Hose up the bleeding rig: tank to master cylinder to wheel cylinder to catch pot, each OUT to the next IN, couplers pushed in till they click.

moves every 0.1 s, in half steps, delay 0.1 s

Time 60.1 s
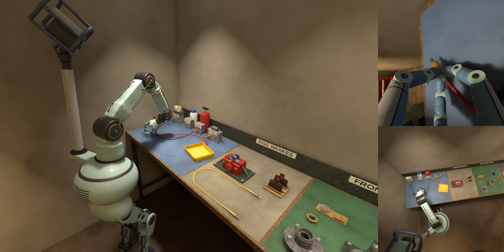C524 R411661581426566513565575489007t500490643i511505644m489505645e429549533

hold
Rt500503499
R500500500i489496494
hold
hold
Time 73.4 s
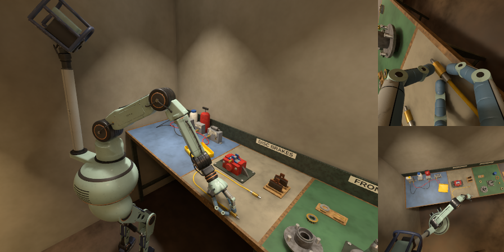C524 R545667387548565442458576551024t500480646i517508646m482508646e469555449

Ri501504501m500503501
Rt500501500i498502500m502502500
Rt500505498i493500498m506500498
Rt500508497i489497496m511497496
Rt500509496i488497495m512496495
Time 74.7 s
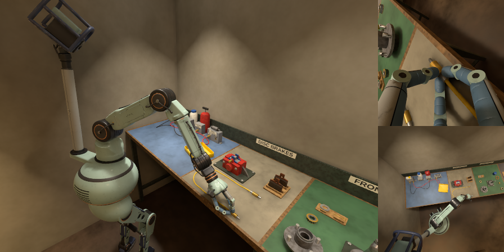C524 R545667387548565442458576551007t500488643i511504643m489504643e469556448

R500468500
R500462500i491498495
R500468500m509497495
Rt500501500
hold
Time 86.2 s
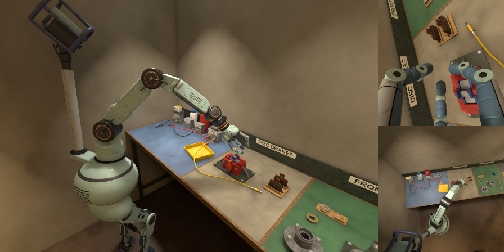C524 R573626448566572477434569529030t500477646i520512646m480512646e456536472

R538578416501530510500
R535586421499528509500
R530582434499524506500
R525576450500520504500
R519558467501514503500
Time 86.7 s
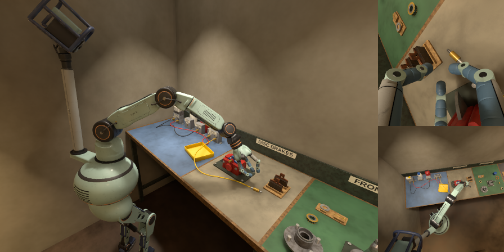C524 R581648426551577463438564546030t500477646i520512646m480512646e472557464

R512544479499508502500
R506524490
R502508497
hold
R500500500
R502502501
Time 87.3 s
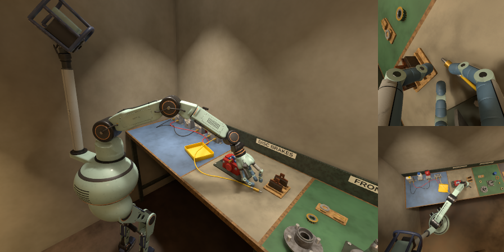C524 R584656422548578460440563549030t500477646i520512646m480512646e477568462

R506520494
R512544484
R514550480
R511540486501502498500
R507526492
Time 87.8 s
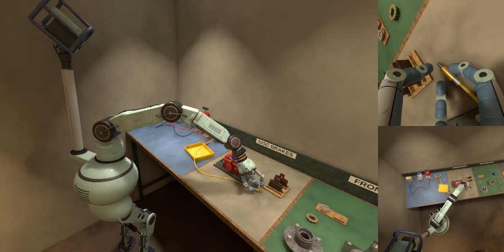C524 R586664419548578460439563549030t500477646i520512646m480512646e479575460

R501516498500500500500t500502500i498499500m502499500
R500510500t500503499i497499499m503499499
Rt500507498i492496497m509496497
Rt500511495i486494494m514494493
R500504500t500510496
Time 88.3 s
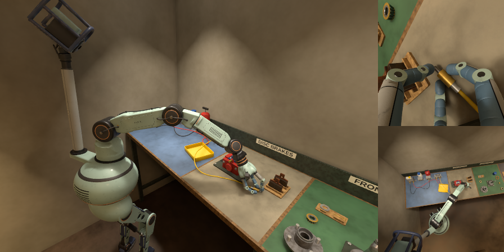C524 R586667418548578460440563550024t500479646i517508645m482508645e480579459

Rt500505498i491497496m509496496
Rt500504498i489496495m511496495
R502496489500502500500
R501492475500506500500
R501490459500510500500
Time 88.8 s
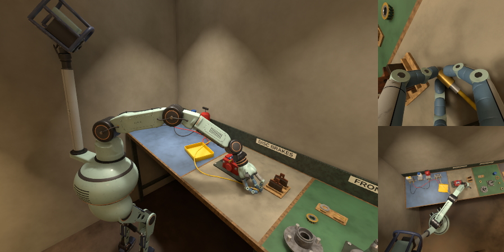C524 R586668418548578460440563550012t500486643i513505643m486505643e480580459

R502492450500512500500
R502498453500512500500
R502504464500510500500t500503499i491497496m510497496
R502502480t500501499i496499498m504499498
R500500493t500499500i501500500m499500500
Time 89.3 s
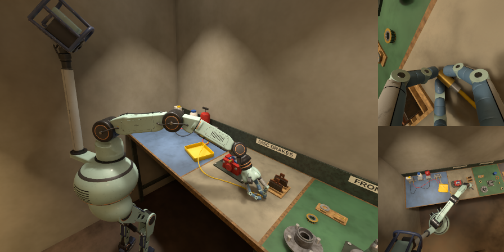C524 R587666407544578456445563555012t500487643i513505644m486505643e481585453

Rt500498500i502501500m498501500
R500500500t500498500
hold
R500500500
R500488500
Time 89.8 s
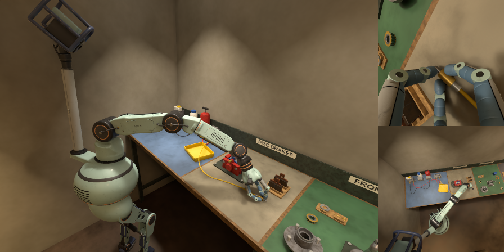C524 R587667405544578455446563556017t500484643i516506644m484506644e481586453

R499472502498502499500t500495504i503504503m498504503
R479466520492502493500t500496502i500503501m500503501
R455470545487500487500t500496502i502503502m498503502
R442472559486500485500
R457482545490500489500t500499501
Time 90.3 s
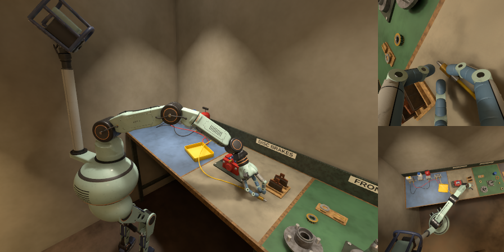C524 R582660409547573450450569553023t500480646i517509645m483509646e478573458

R484496519
hold
hold
R515522486498498499500
R529542475497498498500
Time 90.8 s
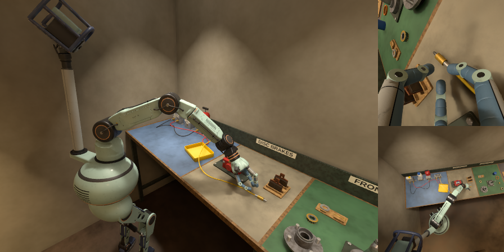C524 R577658415551568447453573549025t500479647i518510646m482510646e475565463

R531546472498498496500
R524534479498498496500
R512522488
R503516495
R499514497i501502501m499502501
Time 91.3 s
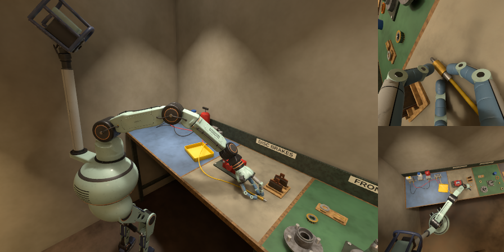C524 R583667410553566446454575547025t500479647i518509646m482509646e479577459

Rt500501500i501503501m500503501
Rt500504499i497502500m504501499
Rt500507497i492499497m509499497
Rt500510495i487496494m514496494
Rt500508497i489497496
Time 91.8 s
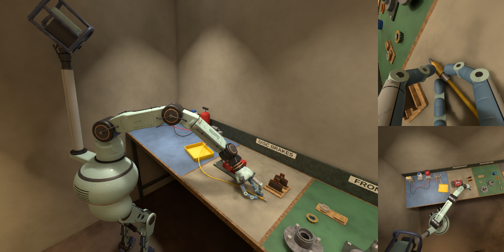C524 R583668409553566446454575547019t500481646i516505645m484506645e480578459

Ri492498497m508498497
hold
Ri493499497m507498497
Ri493498497
Ri492498497
R500500500
R500492500
R500482500i492498496
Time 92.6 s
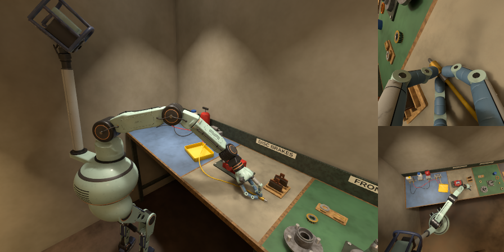C524 R583668409553566446454575547009t500487644i511504643m489504643e480578459

R498472499m508497496
R498466499t500502499
R498460499
R498468499
R498486499
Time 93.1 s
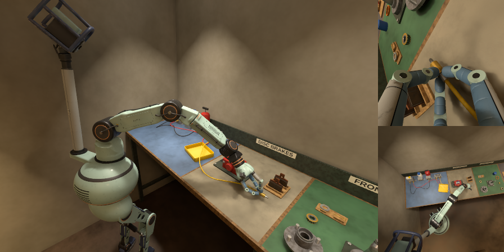C524 R583660409553566447454575547008t500488643i511504644m489504644e478572459

hold
Ri492497495
Rt500501499
R496486507498500499500t500506497i486494492m514494492
R490462517498498499500t500507496i485494490m516494490
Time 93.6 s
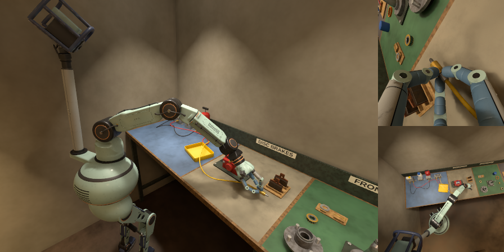C524 R583659409553566447454575547008t500488643i511504643m489504644e477571459

R480438537496496500500m516494490
R468420558495492501500i484494490
R460416572495490501500
R454420578495490501500t500505498
R451424583495488501500
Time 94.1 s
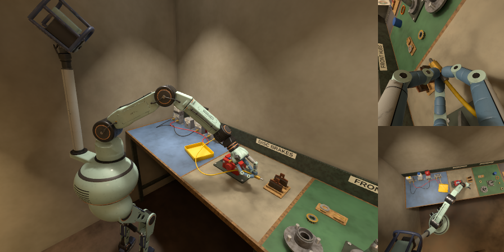C524 R578643419556564447452577542006t500489642i511504643m489504643e469553467

R449430586495486501500m517494490
R446436591496484500500
R445442593496484500500
R444448595496484500500
R442454598496482500500
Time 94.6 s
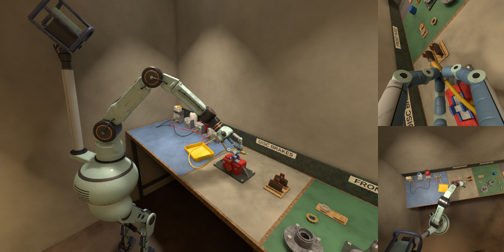C524 R563622445564560452447579530006t500489643i511504643m489504643e452533478

R441460600497480501500
R441466600497478501500i483494489
R440470602496478500500
R438476605497476501500m517495489
R440482606498474499500t500504498
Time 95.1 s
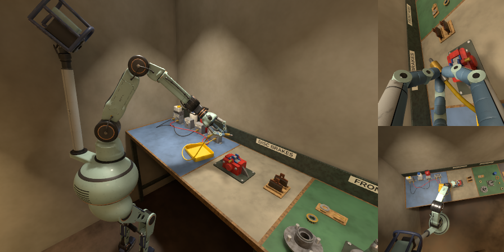C524 R548611473573558463444581516006t500489643i511504643m489504643e434522486

R439488603498474499500
R438494605497474501500
R440500606497474501500m518495489
R440506606499472502500
R442510603499472502500i482494489
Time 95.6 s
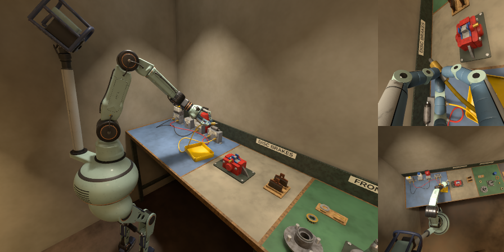C524 R531608503580556480442582499006t500489643i511504643m489504643e420516490

R441516604499470502500
R441520604499470502500t500504499
R441526604499470502500
R443532604498472503500
R445536600498472503500
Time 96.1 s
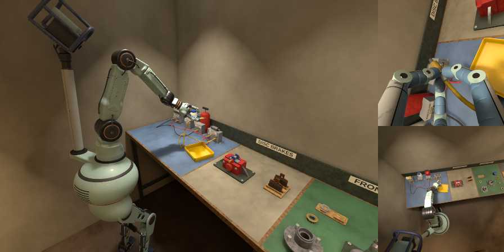C524 R515613533582557501444581482006t500489643i511504643m489504643e414516494

R447540598498472503500i481495488
R447546598498474503500
R450548596498476503500t500503498
R452554597496476502500
R454558594496476502500
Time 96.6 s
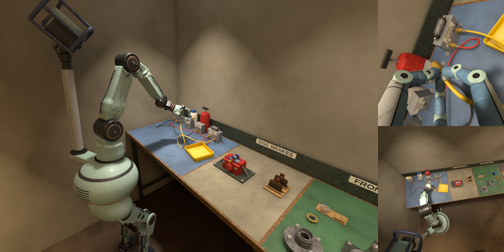C524 R500625561578559519448579467006t500489643i511504643m489505643e416520506

R455564592498478503500
R456568590499478502500t500503499
R461574590499480502500
R465576586499482502500
R472574579501484503500
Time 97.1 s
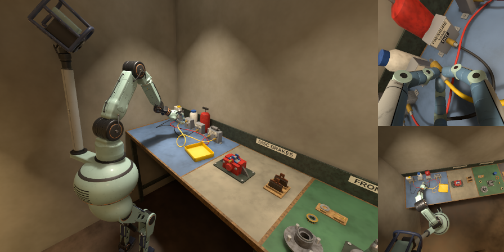C524 R489641584573561531455577455006t500489643i511504643m489505643e419533523

R481566568502486501500
R492554553503490499500
R499542541503494499500i480496487m518495488
R504524525t500510495i484493490m516492490
R504508509
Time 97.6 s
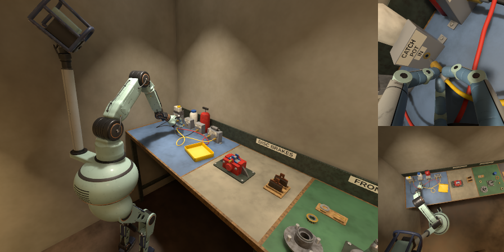C524 R484660604568561540460577450006t500489643i511504643m490505643e421547536

hold
hold
hold
R505502503501502498500
R509502508502504497500
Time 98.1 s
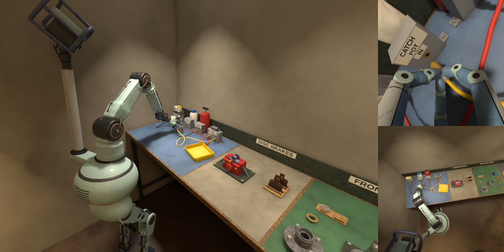C524 R484661605568561541460577451006t500491643i511504644m490505644e421549537

R512502512502506497500
R510502511504506498500
R506502506
hold
hold
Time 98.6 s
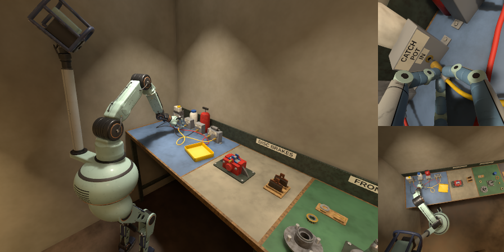C524 R487661608571559539460579454006t500491643i511504644m490505644e422552539

R502500501
R502500504
R506500506500502500500
R508498507
R508498507
R509500508
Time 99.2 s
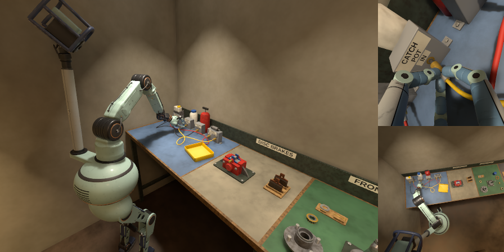C524 R488661609571558539460579454006t500491643i511504644m490505644e422552540

R513500510
R517500515
R520500517
R520500517t500506497i482492489m515489490
R523500520t500506497i483491490m516489490
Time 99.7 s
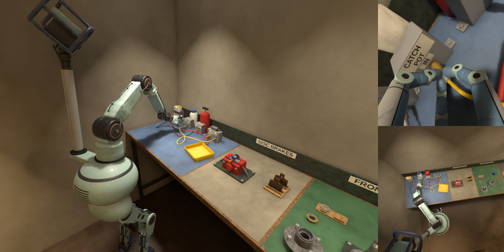C524 R490661610571559539460579454005t500493642i511506644m490507644e423554540

R525500521
R520498517
R519496516
R513500510
R507502504
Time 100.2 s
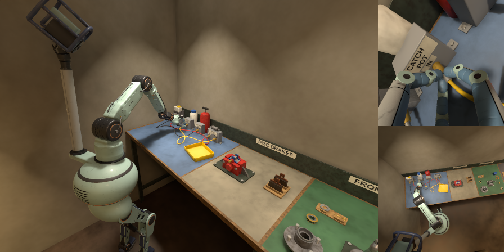C524 R491661611571559538459579454005t500495641i512507644m491509644e424554540

R501504498
R498504496t500503499i487492493m512491493
R499504497t500502499i495499498m504498498
Rt500501499i501503500m499503500
Rt500499499i503504500m498504500
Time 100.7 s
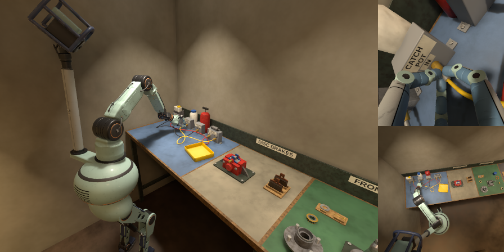C524 R491661611571558539460579454005t500493642i512505644m490507644e423554540

Rt500498499m498503500
hold
hold
Ri499500500
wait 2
R493486496t500501500
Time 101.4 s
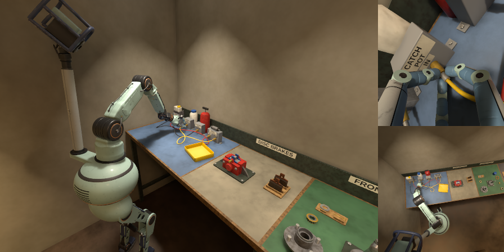C524 R491661611571558539460579454012t500491641i514508644m487510644e423554540

R484470491
R468446479500498500500t500497502i501500501m499500501
R456426465500494500500t500487504i507504502m493503502
R445412451500494500500t500474505i518510502m481509502
R438412445499494502500t500467503i526515501m474513501
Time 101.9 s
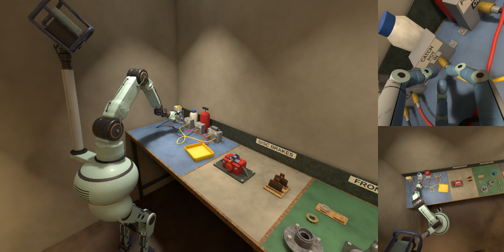C524 R483648605570558541461580453023t500483644i518510646m483512646e419543534

R441424447499494502500t500475501m479511500
R450438452500494500500m487506500
R461454463500496500500t500495500
R473468475502498501500
R485484486
